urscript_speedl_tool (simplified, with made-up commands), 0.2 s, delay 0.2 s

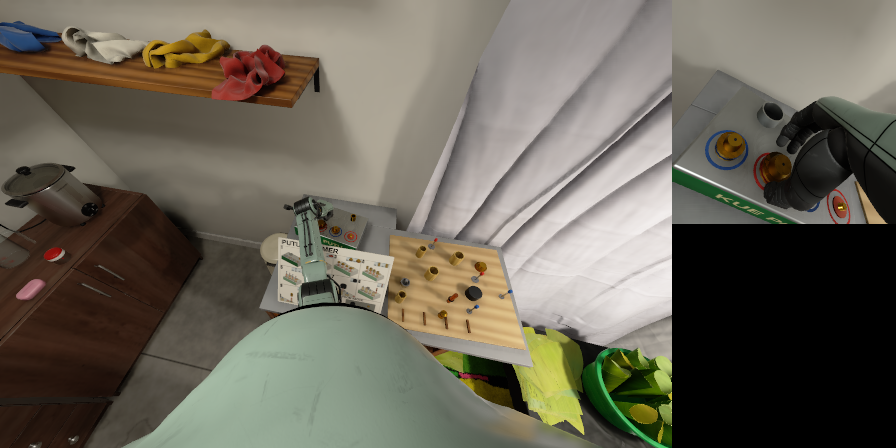R -56 852 651, 0 100 0, 45 0 89, 54, tips 19 19 149, 31 92 150, 8 93 150, -13 48 79. Base. Camera 1747, 2 80 60, 100 -2 0

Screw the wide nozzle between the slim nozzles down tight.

speedl(in_tool([-0.001, -0.001, 0.002, 0.01, 0.00, -1.05]), a=5)
rq_move(137)
set_thumb([0.000, 0.000, 0.000])
set_index([0.000, 0.000, 0.000])
set_middle([0.000, 0.000, 0.000])
set_ring([0.000, 0.000, 0.000])
set_base([0.000, 0.000, 0.00])
